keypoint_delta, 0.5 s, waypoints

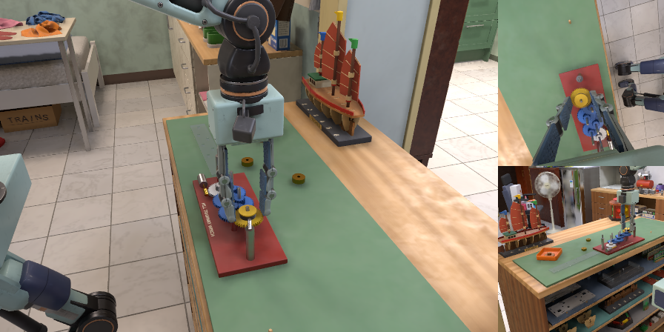R -11 375 515, 0 100 -1, -96 0 -27, 44. Base. Camera 465, -1 51 86, 100 2 0

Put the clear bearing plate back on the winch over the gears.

R493466524500500501500500501 B500500500
